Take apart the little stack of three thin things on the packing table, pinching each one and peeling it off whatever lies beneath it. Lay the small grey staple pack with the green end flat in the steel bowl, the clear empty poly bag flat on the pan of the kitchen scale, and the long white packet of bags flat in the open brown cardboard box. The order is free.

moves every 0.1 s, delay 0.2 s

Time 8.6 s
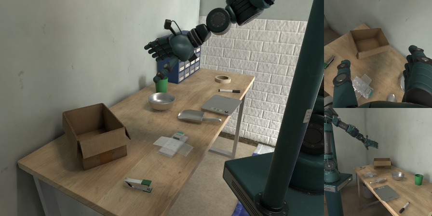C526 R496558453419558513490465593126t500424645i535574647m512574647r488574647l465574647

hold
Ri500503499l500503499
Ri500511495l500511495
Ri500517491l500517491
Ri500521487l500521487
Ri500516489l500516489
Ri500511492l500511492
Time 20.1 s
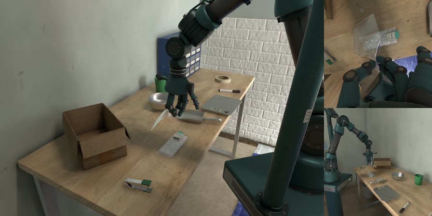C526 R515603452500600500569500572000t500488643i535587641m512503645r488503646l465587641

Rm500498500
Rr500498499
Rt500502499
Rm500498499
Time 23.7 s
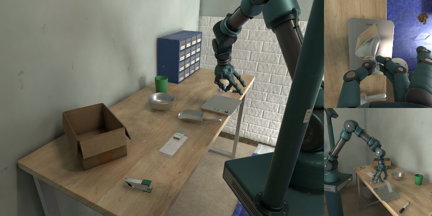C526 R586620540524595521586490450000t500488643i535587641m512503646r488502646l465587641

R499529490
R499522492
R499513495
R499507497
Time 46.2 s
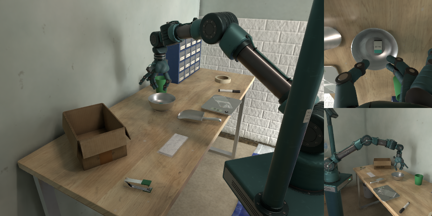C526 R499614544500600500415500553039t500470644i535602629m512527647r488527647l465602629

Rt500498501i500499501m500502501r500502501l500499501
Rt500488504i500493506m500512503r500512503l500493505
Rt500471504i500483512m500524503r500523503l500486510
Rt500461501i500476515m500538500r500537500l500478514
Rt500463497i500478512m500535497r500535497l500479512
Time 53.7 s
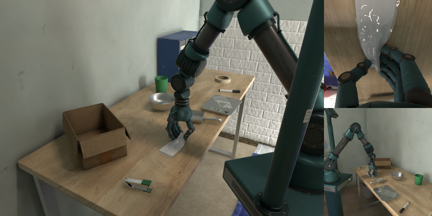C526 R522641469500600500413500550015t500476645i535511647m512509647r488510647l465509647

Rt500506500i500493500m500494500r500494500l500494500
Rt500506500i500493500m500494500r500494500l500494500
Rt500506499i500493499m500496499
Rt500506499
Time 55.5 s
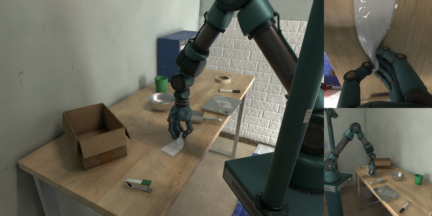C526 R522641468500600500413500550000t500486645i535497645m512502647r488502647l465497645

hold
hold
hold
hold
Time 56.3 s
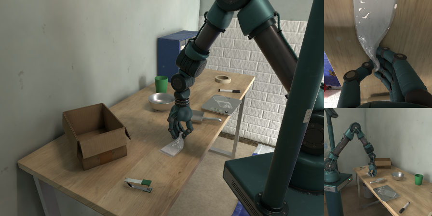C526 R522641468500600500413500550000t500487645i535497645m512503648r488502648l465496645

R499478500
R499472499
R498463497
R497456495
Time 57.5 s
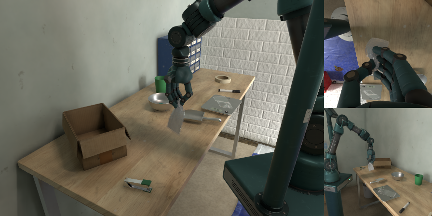C526 R518592461500600500413499550000t500487645i535497645m512503648r488503648l465496645

R499489498
hold
hold
hold
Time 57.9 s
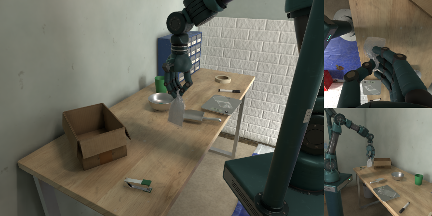C526 R517586460500600500413500550000t500487645i535497645m512503648r488503648l465496645

hold
hold
hold
hold
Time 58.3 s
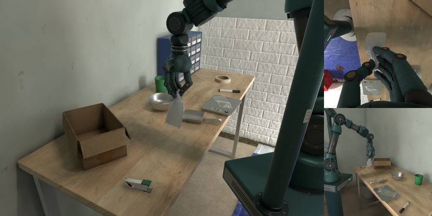C526 R517586460500600500413500550000t500488644i535497645m512503648r488503648l465496645

hold
hold
hold
hold
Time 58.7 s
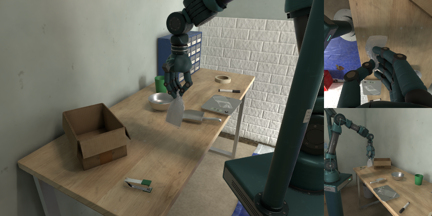C526 R517586460500600500413500550000t500488644i535497645m512503648r488503648l465496645

hold
hold
hold
hold
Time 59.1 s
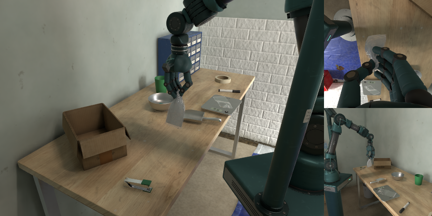C526 R517586460500600500413500550000t500488644i535497645m512503648r488503648l465496645

hold
hold
hold
hold
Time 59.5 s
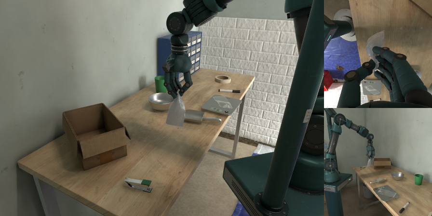C526 R517586460500600500413500550000t500488644i535497645m512503648r488503648l465496645

hold
hold
hold
hold
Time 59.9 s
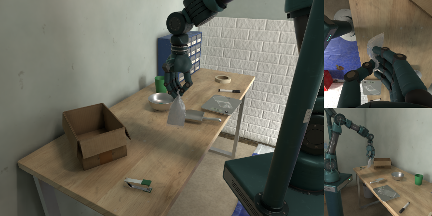C526 R517586460500600500413500550000t500488644i535497645m512503648r488503648l465496645

hold
hold
hold
hold
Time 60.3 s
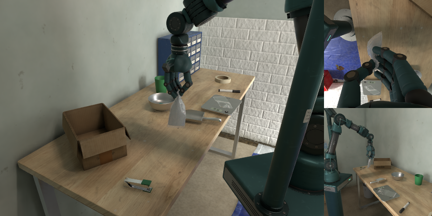C526 R517586460500600500413500550000t500488644i535497645m512503648r488503648l465496645

hold
hold
hold
hold
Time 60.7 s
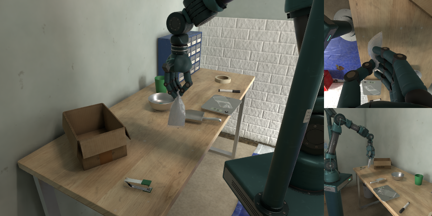C526 R517586460500600500413500550000t500488644i535497645m512504648r488503648l465496645

hold
hold
hold
R499494500501499502500
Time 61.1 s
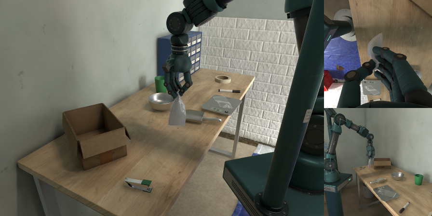C526 R517586460500600500413500550000t500488644i535497645m512504648r488503648l465496645

R497488499502496504500
R494477498505492507500
R491469497507489509500
R484464495508488511500
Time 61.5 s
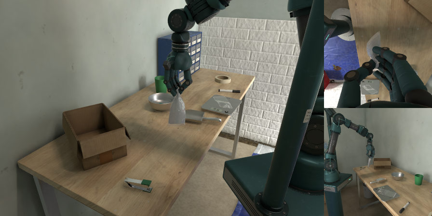C526 R515582460495600503411494545000t500488644i535497645m512503648r488503648l465496645

R476467493508487511500
R466477491508485511500
R458487490508484510500
R452495488507484509500
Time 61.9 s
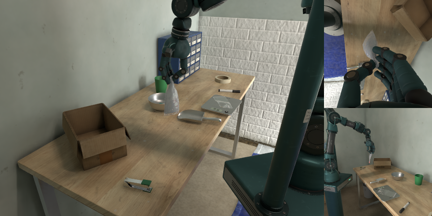C526 R506569457478597512406476526000t500489644i535497645m512503648r488503648l465496645

R448499487506483507500
R445501487505482504500
R443501488505482500500
R444501487503483497500
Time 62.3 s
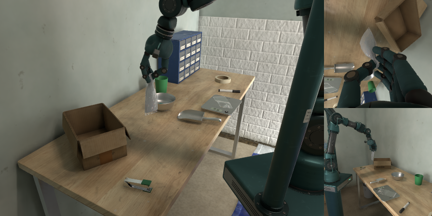C526 R485568452466593514406466500000t500489644i535497645m512503648r488503648l465496645

R444501487502483493500
R446501489501483491500
R449501489500484489500
R454502490499485488500
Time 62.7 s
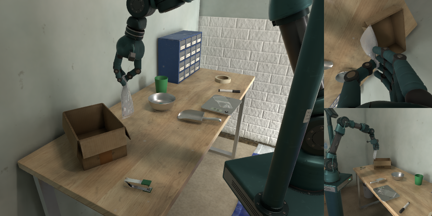C526 R462568447472596509406475476000t500489644i535497645m512503648r488503648l465496645

R456506491498486487500
R463515493498487487500
R469526494498487487500
R480537496498490489500
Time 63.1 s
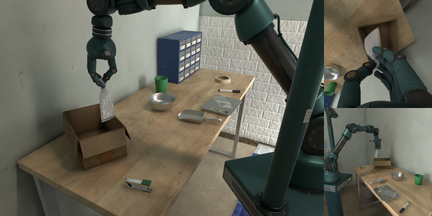C526 R445571443489599503410491458000t500489644i535497645m512504648r488503648l465496645

R490545498498493493500
R498545500499497497500
R500546500
R499544501
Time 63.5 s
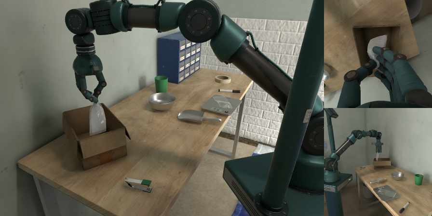C526 R440588442500600500415500448000t500489644i535497645m512504648r488503648l465496645

R498543503
R496538507
R493534511
R490529517
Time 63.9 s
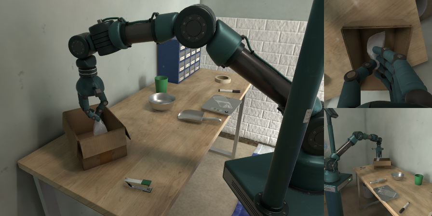C526 R439605443500600500414500448000t500489644i535497645m512504648r488503648l465496645

R488523521
R487518523
R487517522
R488517520
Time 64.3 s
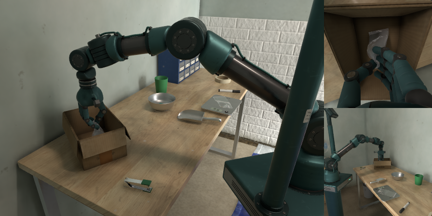C526 R434615451500600500414500448000t500489644i535497645m512504648r488503648l465496645

R489518518
R490519515
R492520513
R494520511
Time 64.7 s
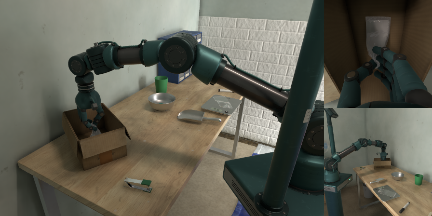C526 R430623459500600500414500448000t500489644i535497645m512504648r488504648l465496645

R494520510
R495519508
R496519506
R497517505
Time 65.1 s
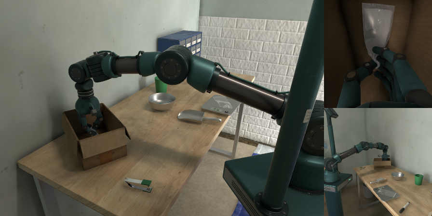C526 R427631463500600500414500448000t500489644i535497645m512504648r488504648l465496645

R497516504
R498511503
R499509501
hold
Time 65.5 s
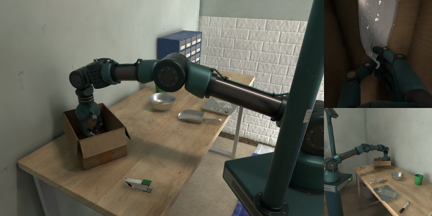C526 R426637464500600500414500448000t500489644i535497645m512504648r488504648l465496645

hold
hold
hold
hold
hold
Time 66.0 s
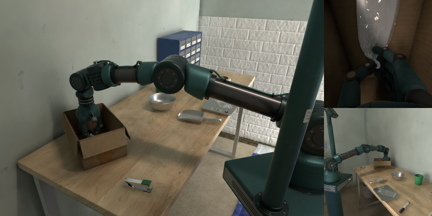C526 R426638465500600500414500448000t500489644i535496645m512504648r488504648l465496645

hold
hold
hold
hold
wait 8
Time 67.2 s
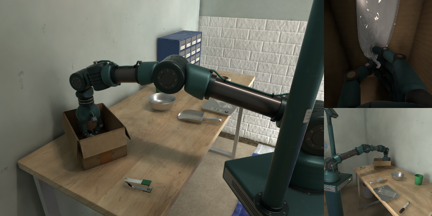C526 R426638465500600500414500448000t500489644i535496645m512504648r488504648l465496645

hold
hold
hold
hold
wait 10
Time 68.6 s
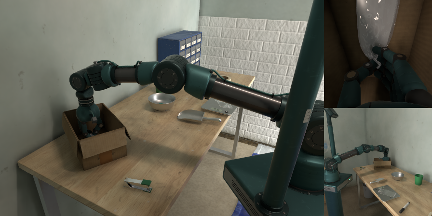C526 R426638465500600500414500448000t500490643i535496645m512505649r488504649l465496645

Rt500506498i500501500l500501500
Rt500498500i500510502m500502498r500502498l500510502
Rt500483502i500527503m500513499r500512499l500527503
Rt500473501i500530502m500526499r500525499l500529502
Rt500474501i500531500m500522499r500523499l500529500
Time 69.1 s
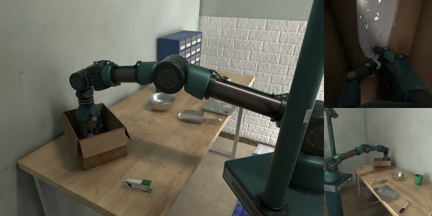C526 R426638465500600500414500448001t500488644i535505646m512508647r488507647l465506647

Rt500482500i500522499m500517499r500517499l500519499
Ri500512499m500512499r500512499
Ri500504500
Rm500504500r500505500
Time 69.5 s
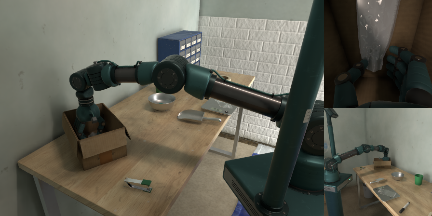C526 R426638465500600500414500448048t500465645i535535646m512531647r488531647l465534647

hold
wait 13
R500498500
R500495500
R500488500
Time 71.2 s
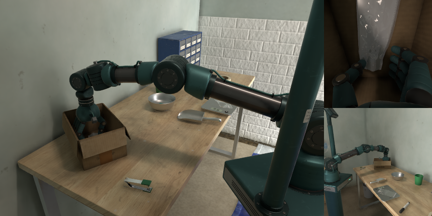C526 R426638465500600500414500448054t500463645i535536647m512535646r488535647l465535647

R500481500
R500471500500500501500
R500463500501500501500
R500453500501500503500
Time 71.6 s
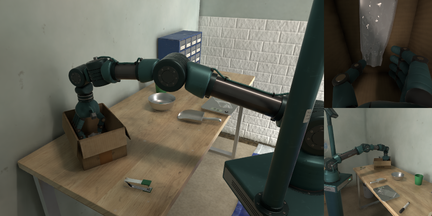C526 R426631464499600500414499448054t500463645i535536647m512535646r488535647l465535647

R501447499501500504500
R503442500501500504500
R505446498501500503500
R511456496502500504500
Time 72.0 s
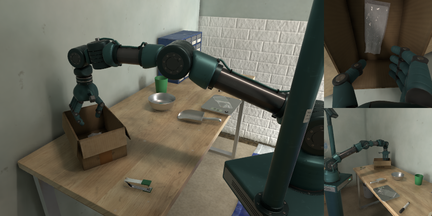C526 R426610464494600502414496448054t500463645i535536647m512535646r488535647l465535647

R516468494502500506500
R519473493503500507500
R523475493503500509500
R526476490504500511500
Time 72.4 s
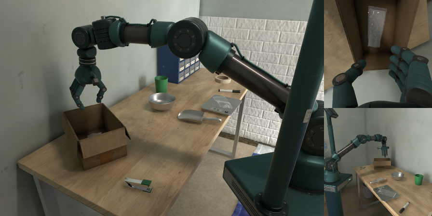C526 R432595463487599505415491448054t500463645i535536647m512535646r488535647l465535647

R530477490504500512500
R526481490504500510500
R520486493503500508500
R511493496
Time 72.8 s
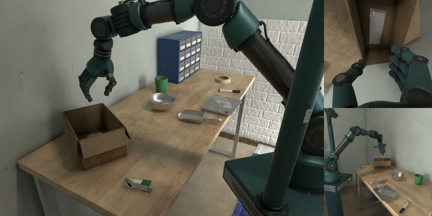C526 R442585459471595510417481447054t500463645i535536647m512535646r488535647l465535647

R505497499
hold
hold
hold
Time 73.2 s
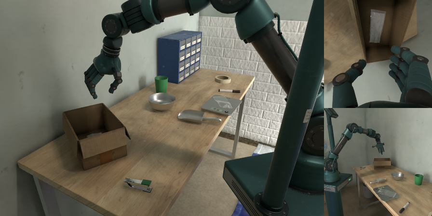C526 R445583458468594512418479447054t500463645i535536647m512535646r488535647l465535647

hold
hold
hold
hold
